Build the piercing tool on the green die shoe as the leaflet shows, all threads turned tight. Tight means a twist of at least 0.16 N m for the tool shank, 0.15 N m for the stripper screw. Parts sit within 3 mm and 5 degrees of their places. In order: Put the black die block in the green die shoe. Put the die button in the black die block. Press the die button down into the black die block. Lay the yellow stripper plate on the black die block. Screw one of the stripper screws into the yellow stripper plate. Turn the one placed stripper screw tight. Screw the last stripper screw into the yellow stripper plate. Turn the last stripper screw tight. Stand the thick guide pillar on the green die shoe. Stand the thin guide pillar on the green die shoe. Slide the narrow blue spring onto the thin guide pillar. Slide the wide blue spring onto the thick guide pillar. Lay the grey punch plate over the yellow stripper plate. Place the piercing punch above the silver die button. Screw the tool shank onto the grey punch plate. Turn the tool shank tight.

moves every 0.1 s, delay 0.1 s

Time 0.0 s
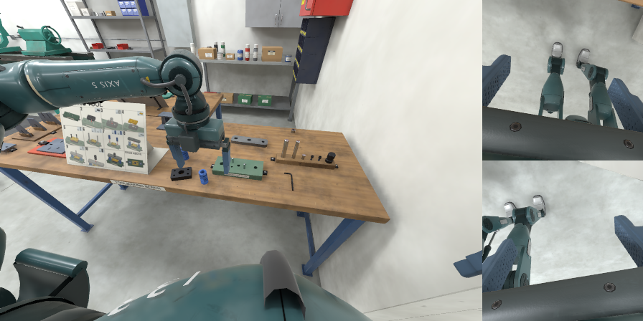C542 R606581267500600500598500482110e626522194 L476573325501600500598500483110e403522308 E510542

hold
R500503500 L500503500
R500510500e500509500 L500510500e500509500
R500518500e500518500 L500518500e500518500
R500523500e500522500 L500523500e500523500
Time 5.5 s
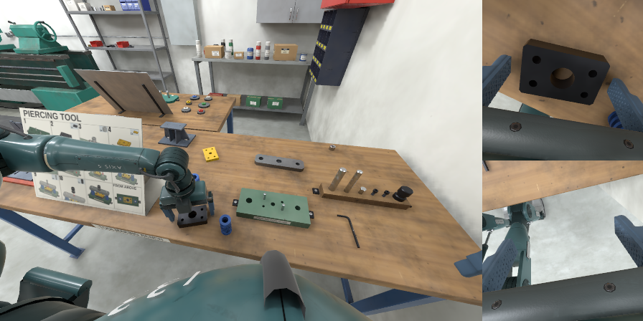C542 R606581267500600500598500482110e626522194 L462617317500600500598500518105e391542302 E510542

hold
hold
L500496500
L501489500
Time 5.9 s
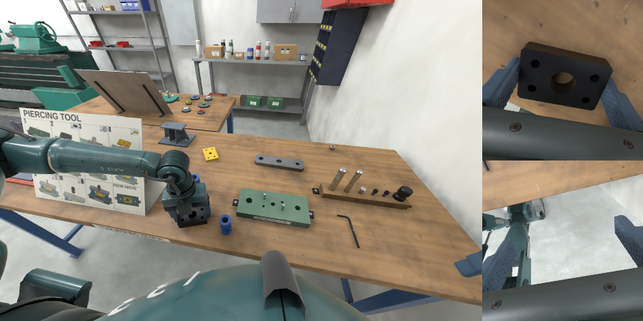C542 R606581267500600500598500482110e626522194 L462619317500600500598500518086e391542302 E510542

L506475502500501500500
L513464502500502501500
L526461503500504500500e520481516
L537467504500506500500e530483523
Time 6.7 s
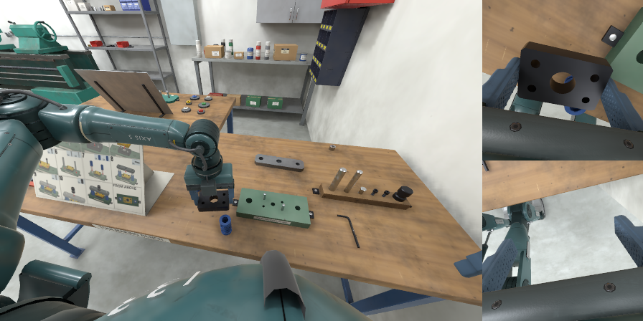C542 R606581267500600500598500482110e626522194 L483601319499600500600501505086e409534314 E510542

L551500506500509499500e549501515
Re500501500 L551500507500509499500
L551500507500508500500
L549498506501508499500
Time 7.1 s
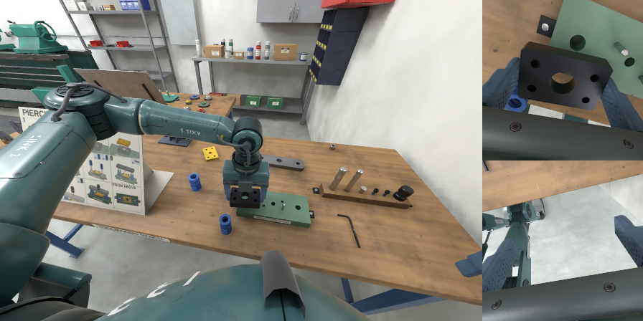C542 R606580267500600500598500482110e626522194 L505601322499600499600501492086e432534321 E510542

L540500504501507499500
L530499504500505499500
L515499502
L504498501500501500500
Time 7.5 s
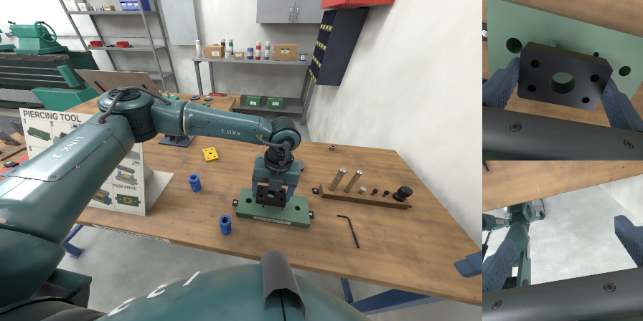C542 R606581267500600500598500482110e626522194 L523602324500600500598500482086e449536322 E510542

hold
hold
hold
L501500500
L502502500501499500500
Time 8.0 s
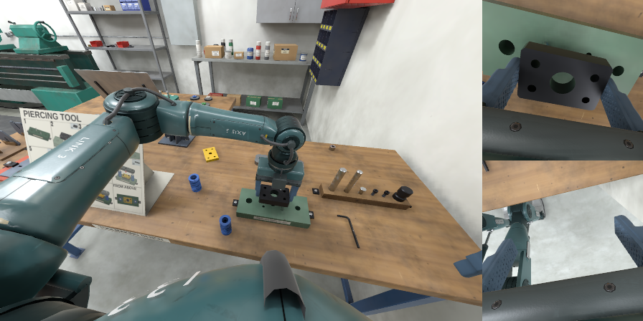C542 R606581267500600500598500482110e626522194 L524602324500600500598500481086e450536322 E510542

L502504500
L501504500
L500504500
L500503500
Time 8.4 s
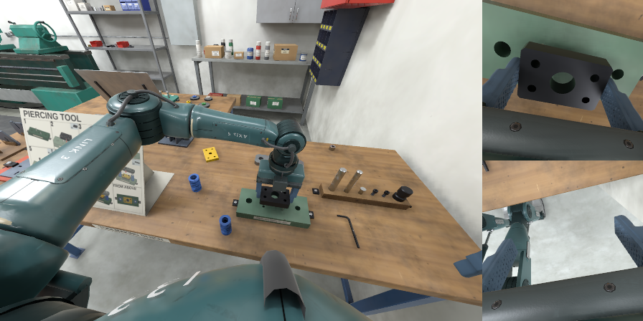C542 R606581267500600500598500482110e626522194 L525604324500600501598500482086e451537322 E510542

L500503500
L500503500
L500504500
L500504500
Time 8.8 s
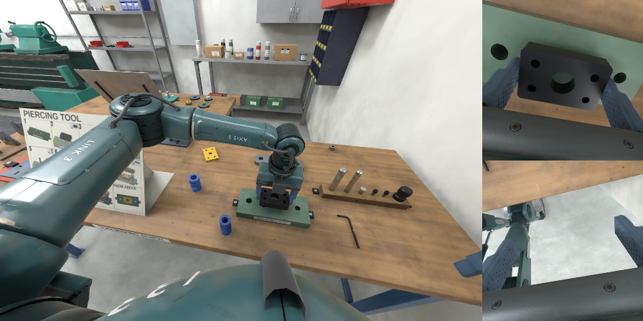C542 R606581267500600500598500482110e626522194 L525607325500600501598500482086e451538322 E510542

L500504500
L500504500
L500504500
L500503500
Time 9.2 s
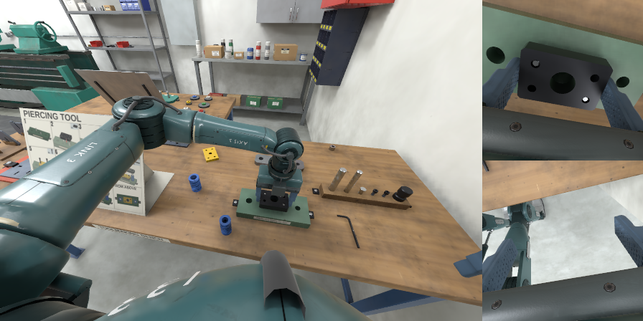C542 R606581267500600500598500482110e626522194 L525609325500600501598500482086e452540322 E510542

L500503500
L500505500500500500511
hold
hold
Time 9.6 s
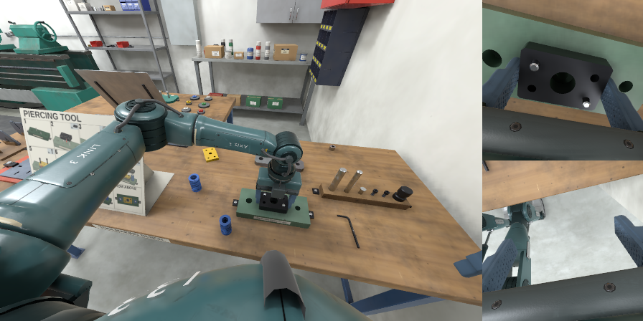C542 R606581267500600500598500482110e626522194 L525612325500600501598501482086e452541322 E510542

hold
hold
hold
hold
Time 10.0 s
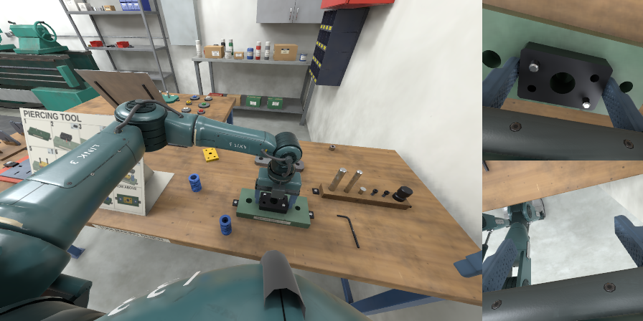C542 R606581267500600500598500482110e626522194 L525612325500600501598500482096e452541322 E510542

hold
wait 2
L500487500
L499474500
L493470499
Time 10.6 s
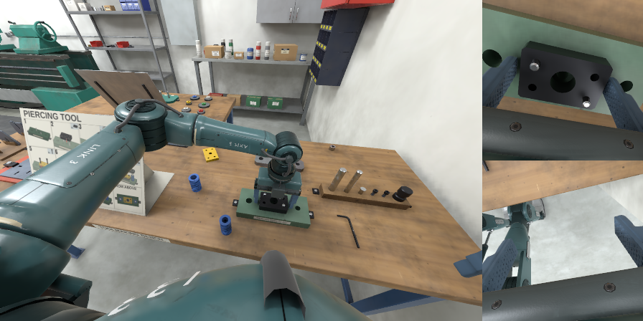C542 R606581267500600500598500482110e626522194 L525610325500600501598500482097e452540322 E510542

L484474497
L470482496
L458491494
L451494493
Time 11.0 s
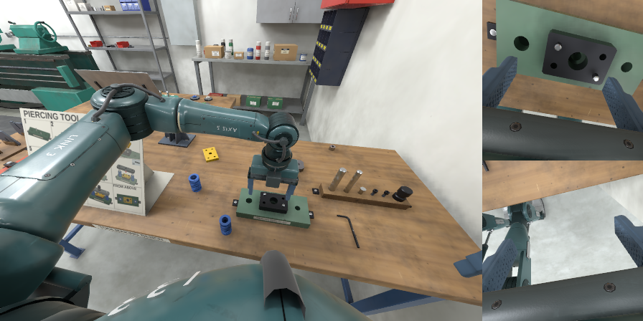C542 R606581267500600500598500482110e626522194 L518599324500600501598500482097e443534323 E510542

L449495492
L448496492
L448496492
L448495492e450497479
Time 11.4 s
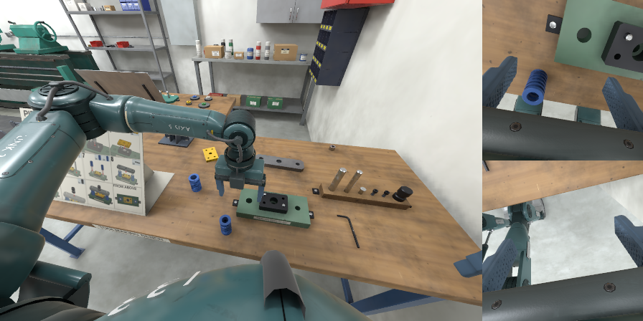C542 R606581267500600500598500482110e626522194 L496597320500600501598500482097e421533319 E510542

L448495492e449497474
L448496492e449498469
L449496492
L449495492
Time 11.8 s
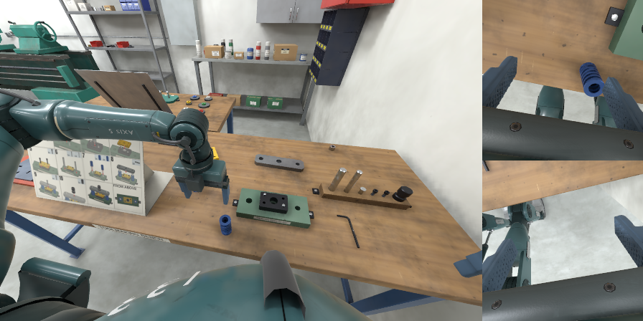C542 R606581267500600500598500482110e626522194 L474594317500600501598500482097e399532308 E510542

L448495492
L449496492
L448496493
L448495493
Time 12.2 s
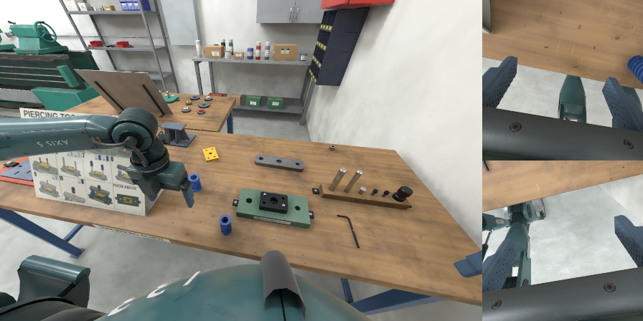C542 R606581267500600500598500482110e626522194 L451592313501600500598499482097e380535289 E510542

L449495492
L449495492
L450495493
L458496494
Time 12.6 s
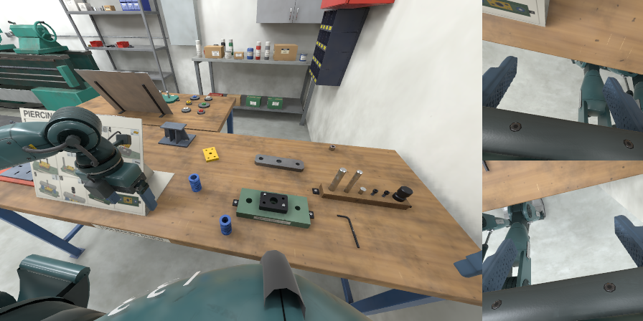C542 R606581267500600500598500482110e626522194 L428590310501600500598499482097e369540264 E510542

L469497496
L484499498
hold
hold
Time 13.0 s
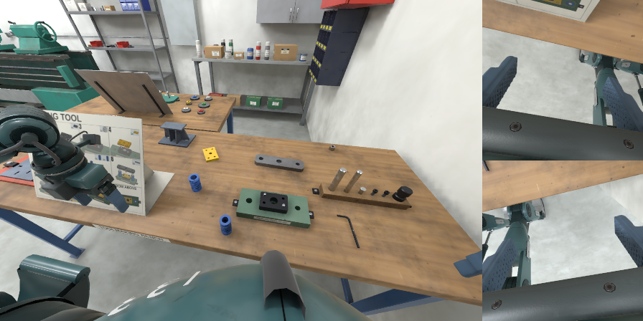C542 R606581267500600500598500482110e626522194 L415589308501600500598499482097e367543250 E510542

hold
L500500500 B500499501
B501497508
B505493521
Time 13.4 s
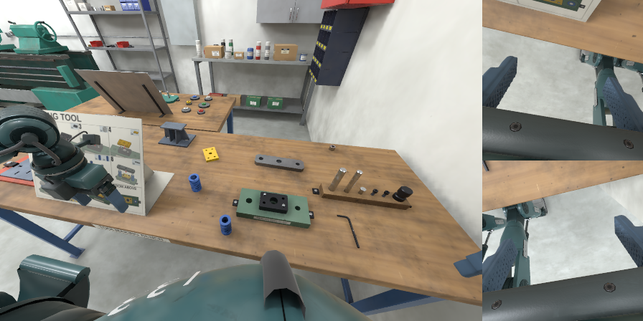C542 R606581267500600500598500482110e626522194 L415589308500600500598500482097e367543251 E510542

B509488536
B512484549
B514480559
B516478567
